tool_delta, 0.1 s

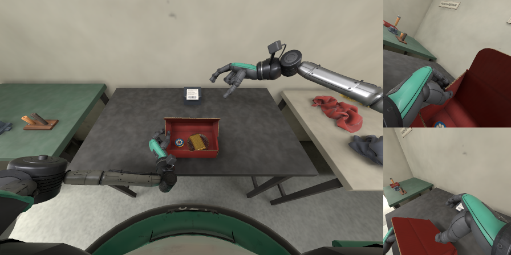R 109 293 433, -69 69 -21, -41 -14 90, 80, tips 15 0 125, 23 94 125, 7 95 125, -10 40 66, -21 39 59. L -117 474 345, 30 21 93, 91 24 -35, 0, tips 15 -39 124, 22 -54 126, 6 -51 125, -10 -43 55, -22 -42 51. Base. Head 1 50. Camera 605, 0 79 62, 100 0 0

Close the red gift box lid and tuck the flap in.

R507502498510487494501t500499500i500500500m500500500r500500500l500500500 L497502501499500500500t494480492i498513494m500502499r500501500l500500500 B500500500 E501500
